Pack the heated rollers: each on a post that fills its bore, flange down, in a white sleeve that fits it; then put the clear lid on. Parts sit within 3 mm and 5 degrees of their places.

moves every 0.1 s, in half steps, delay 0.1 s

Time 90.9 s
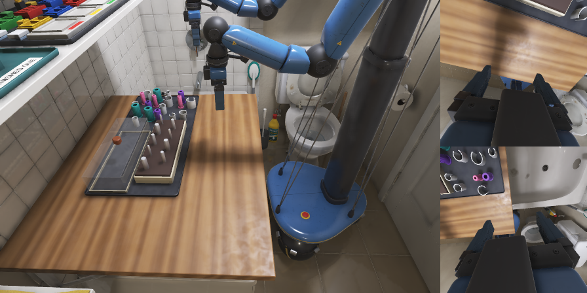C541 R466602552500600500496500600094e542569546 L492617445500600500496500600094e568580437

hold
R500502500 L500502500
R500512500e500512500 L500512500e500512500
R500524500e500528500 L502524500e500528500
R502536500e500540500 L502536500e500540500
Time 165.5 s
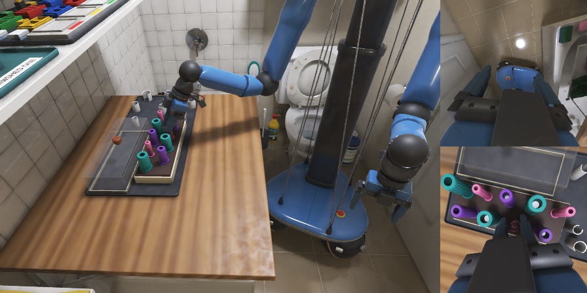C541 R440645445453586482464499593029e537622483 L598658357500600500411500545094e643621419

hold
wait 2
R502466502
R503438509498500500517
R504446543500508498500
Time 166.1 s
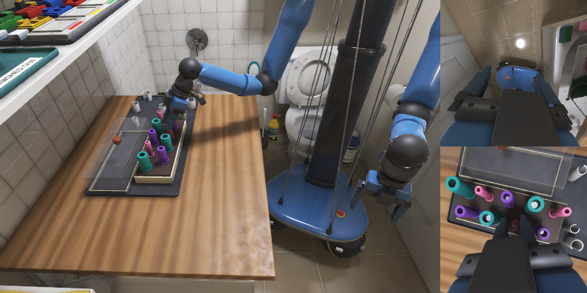C541 R440640445453586482464500593029e537622483 L598658357500600500411500545094e642621419

R510474580501518494500
R513498601501522494500
R514512607503524494500
R514518609503524494500
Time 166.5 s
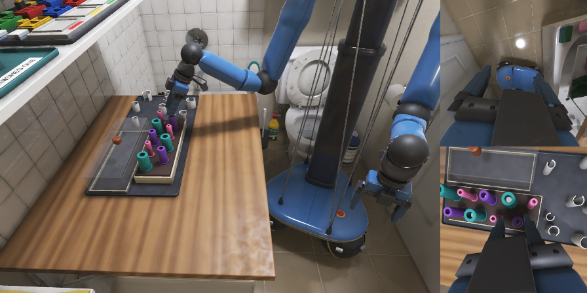C541 R443635463454588488476500597046e537622487 L598658357500600500411500545094e642621419

R512522607501524494500
R512528603501522494500
R512536591501520494500
R509544560501514496500
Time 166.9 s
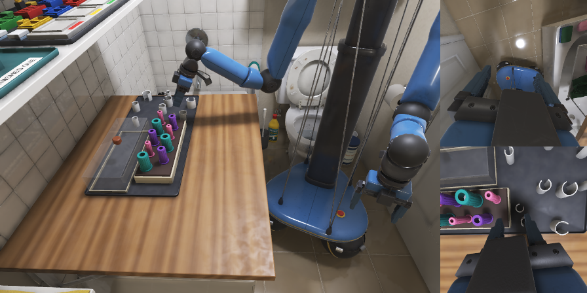C541 R446641486457590496493501600046e542624492 L598658357500600500411500545094e643621419

R504548527
R501534506502502500500
R500516500
R500504500
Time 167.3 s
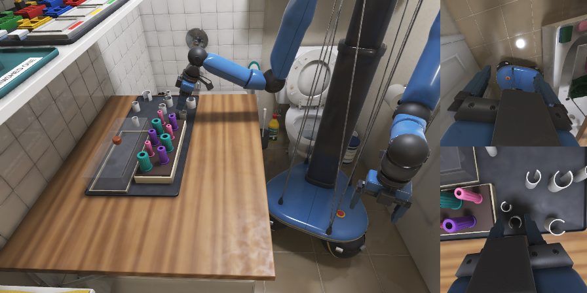C541 R447650492458591499498500600046e546625494 L598658357500600500411500545094e643621419

hold
hold
hold
R502516498
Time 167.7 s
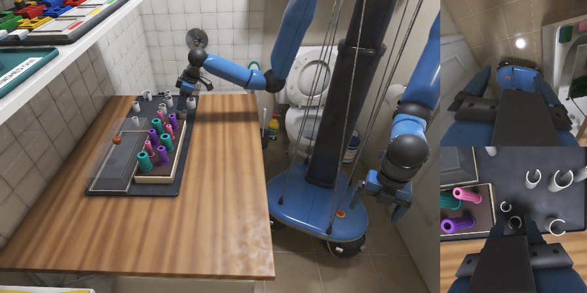C541 R447650492458591499498500600046e546625494 L598658357500600500411500545094e642621419

R502536498
R502546498
R502544500500500500484
R500532500
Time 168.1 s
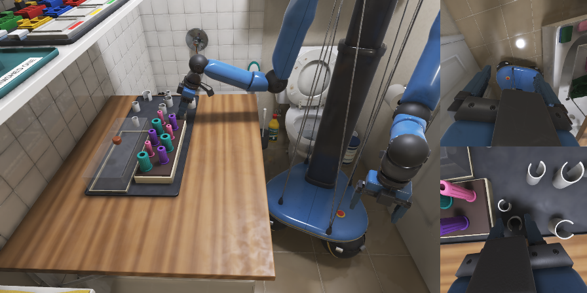C541 R447658492458591499498500600046e549625494 L598658357500600500411500545094e642621419

R500516500
R500506500
hold
hold
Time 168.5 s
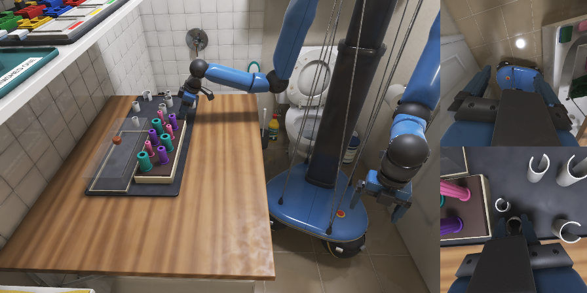C541 R447661492458591499498500600033e550625494 L598658357500600500411500545094e642621419

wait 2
R500466498
R499432494
R497412479
R494406463
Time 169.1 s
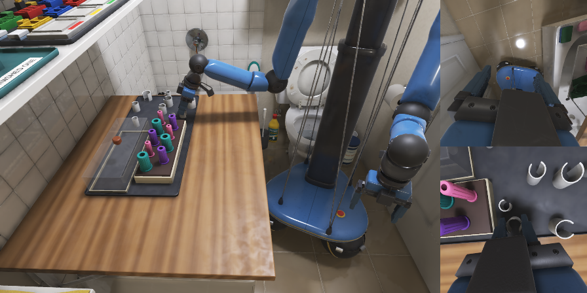C541 R447654491458591499498500600033e548625494 L598658357500600500411500545094e642621419

R489414442
R485430425500502500500
R483444412
R484456408
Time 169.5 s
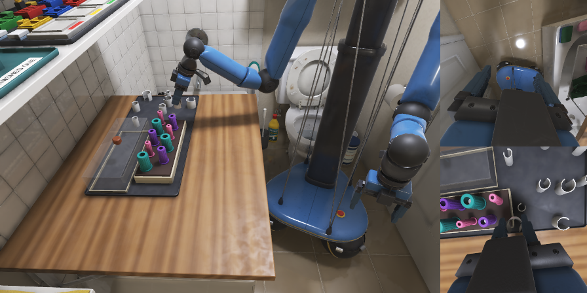C541 R445636479458591500499500600033e538623490 L598658357500600500411500545094e642621419

R487482425
R492504448
R496510475
R497508493
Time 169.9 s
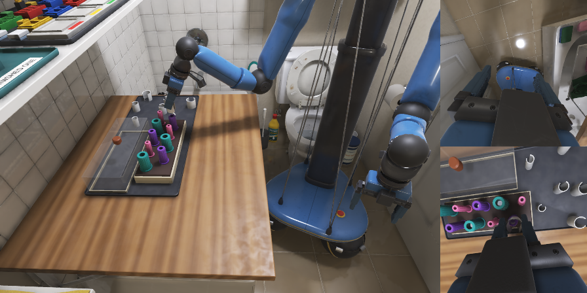C541 R442631463458591500499500600033e531620484 L598658357500600500411500545094e642621419

hold
hold
hold
R502510500
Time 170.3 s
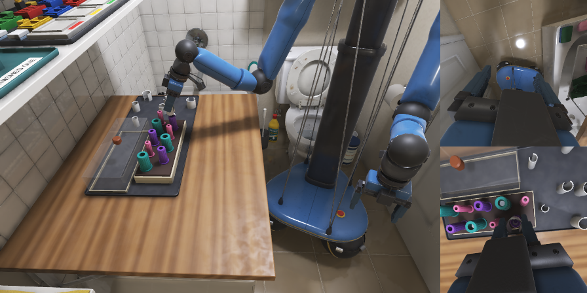C541 R441632462458591500499500600033e532620483 L598658357500600500411500545094e642621419

R502520502
R502528502
R500534500
R500548500
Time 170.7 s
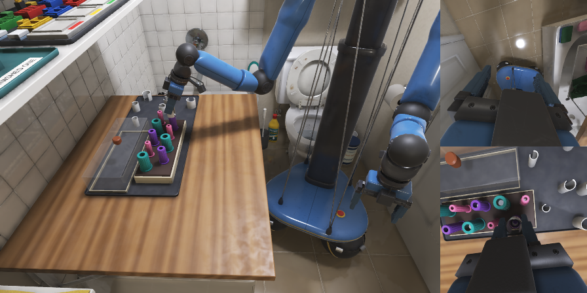C541 R442636462458591500499500600033e534621484 L598658357500600500411500545094e643621419

R500558500
R502552500
R500538500500498500510
R500522500
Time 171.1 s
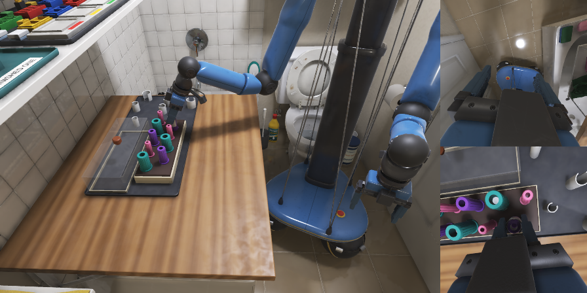C541 R441647462458591500499500600033e538622485 L598658357500600500411500545094e642621419

R500508500500500500500
R502502500
hold
hold
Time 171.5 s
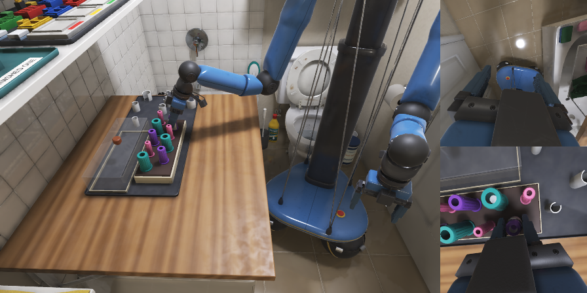C541 R442650462458591499498500600043e539622486 L598658357500600500411500545094e642621419

hold
hold
hold
R500468500
R500436502
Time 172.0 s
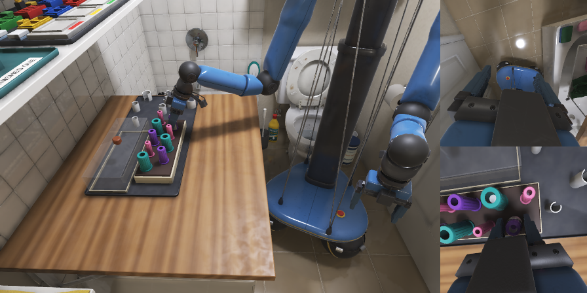C541 R442650462458591500498500600043e539622486 L598658357500600500411500545094e642621419

R500418510500496500500
R504420525500490500511
R512452554500480502500
R516492581499472504500
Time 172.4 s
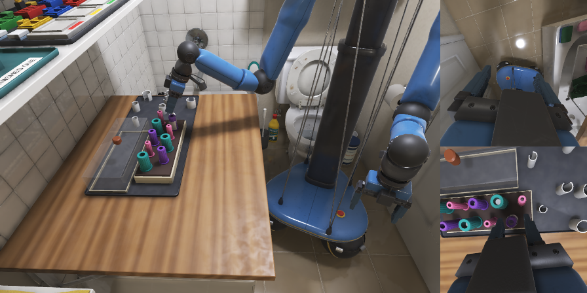C541 R442633466457590497493500600043e534621485 L598658357500600500411500545094e642621419

R518516592499468504500
R518522592499466504500
R518524592499466504500
R521524590499466504500
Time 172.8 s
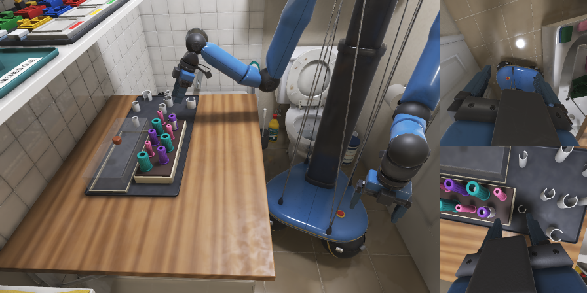C541 R447636486457589485468500595054e541623493 L598658357500600500411500545094e642621419

R521524590497466504500
R521522590497466504500
R521524590499466504500
R517526584499470504500
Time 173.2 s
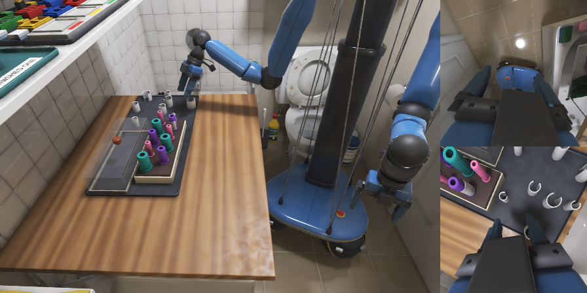C541 R451641506460587472445501583054e544624500 L598658357500600500411500545094e643621419

R513532559500480502500
R508536529500488500500
R503528509
R500514502
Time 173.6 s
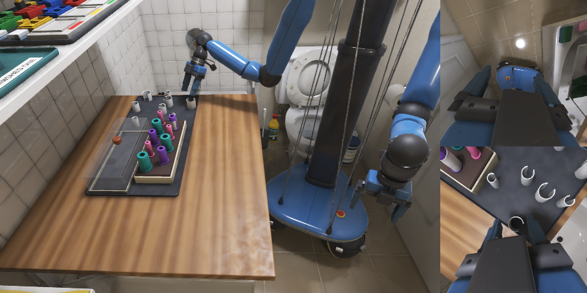C541 R454649517463586466433501575054e544624504 L598658357500600500411500545094e643621419

R500504500
hold
hold
R500516500
R500534500
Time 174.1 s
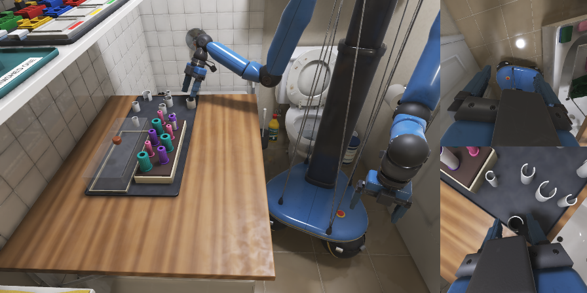C541 R454650517463587466433500575054e544624504 L598658357500600500411500545094e642621419

R500546498
R500544500502500500484
R500532500
R500518500
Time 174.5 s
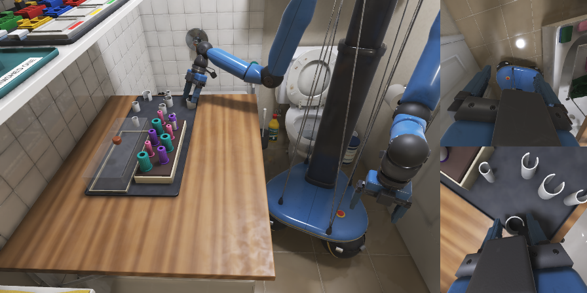C541 R454659517463587467433500575054e546624503 L598658357500600500411500545094e642621419

hold
hold
hold
hold
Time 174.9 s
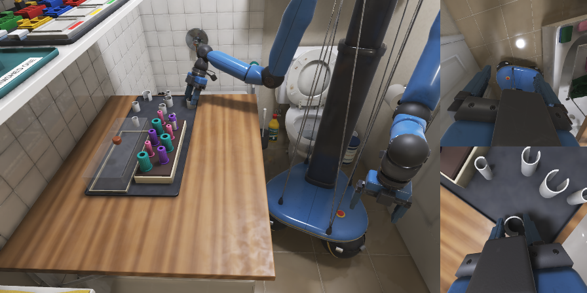C541 R454661517463587467433500575041e547624503 L598658357500600500411500545094e642621419

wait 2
R497468495500504500500
R494438487500510500500
R488432472500520500500
R482442459500530500500
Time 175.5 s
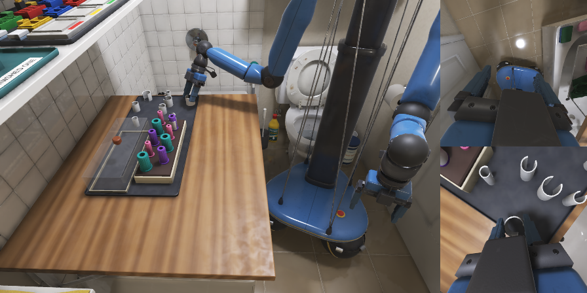C541 R453654515461587469436500577041e546624503 L598658357500600500411500545094e642621419

R477456454500534500500
R477468452498536500500
R477474452498536500500
R479478454500536502500
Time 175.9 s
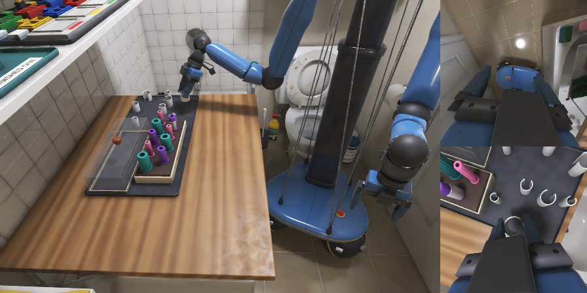C541 R448644506455587479457500590041e546625499 L598658357500600500411500545094e642621419

R479478454500536502500
R479480454500534500500
R479480452500534500500
R479480452500536500500
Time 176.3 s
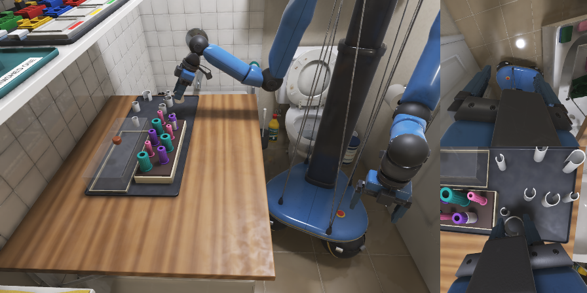C541 R443639495451587492483500599041e544624496 L598658357500600500411500545094e642621419

R479480454498536500500
R481480455498534500500
R483480455500534500500
R481478453500536500500
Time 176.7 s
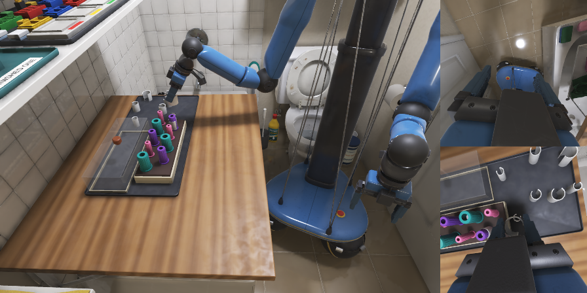C541 R439635485451587505511500599041e537622491 L598658357500600500411500545094e642621419

R481480453500536500500
R481480453500536500500
R483480453500534500500
R483480453500534500500
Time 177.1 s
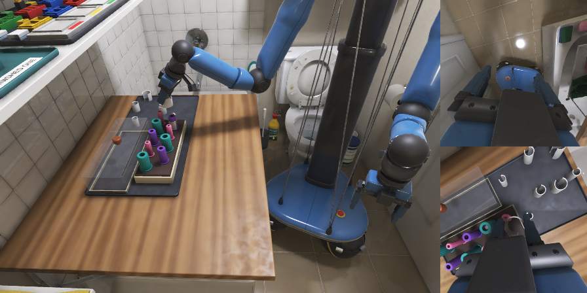C541 R434631475454587519537500593041e529618483 L598658357500600500411500545094e642621419

R483480455500536500500
R483482453500536500500
R483490453500534500500
R485502455500532500500
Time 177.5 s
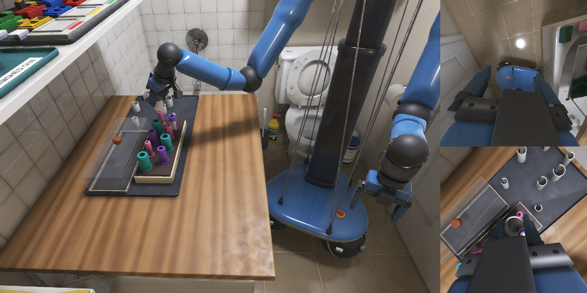C541 R430627464461587531561500579041e519612474 L598658357500600500411500545094e642621419

R489518468500524502500
R493530481498514502500
R497526491498506500500
R500512498500502500500
